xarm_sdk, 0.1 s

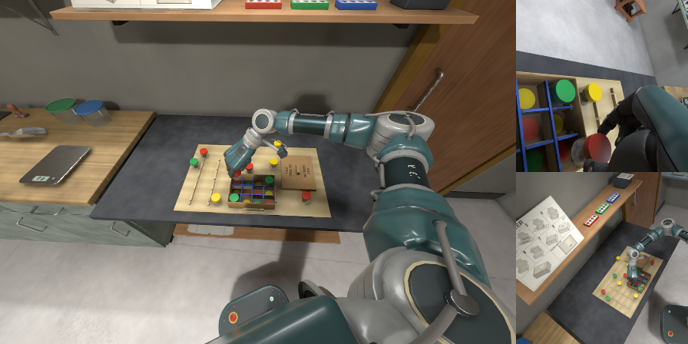R 519 -100 102, 26 10 -96, -36 93 0, 17, tips 15 25 125, 14 70 125, 7 44 69, -9 41 61, -21 40 55. Base. Head -21 52. Camera 124 -31 609, 57 -22 -79, -36 -93 0
arm.set_servo_cartesian([518.6, -100.0, 102.2, -179.7, 15.9, -158.5])
arm.set_gripper_position(148)
arm.move_thumb(14.7, 24.9, 124.7)
arm.move_index(14.4, 69.8, 125.5)
arm.move_middle(6.8, 43.6, 68.6)
arm.move_ring(-9.5, 40.7, 61.3)
arm.move_little(-21.1, 39.9, 55.5)
base.move(0.0, 0.0, 0.0)
head.move(-21.0, 51.9)

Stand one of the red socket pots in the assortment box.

arm.set_servo_cartesian([518.6, -100.6, 97.7, -180.0, 15.7, -158.6])
arm.set_gripper_position(20)
arm.move_thumb(14.9, 31.2, 123.7)
arm.move_index(15.1, 63.6, 124.4)
arm.move_middle(6.7, 43.6, 68.9)
arm.move_ring(-9.5, 40.7, 62.0)
arm.move_little(-20.8, 40.0, 55.6)
base.move(-0.1, -0.2, 0.0)
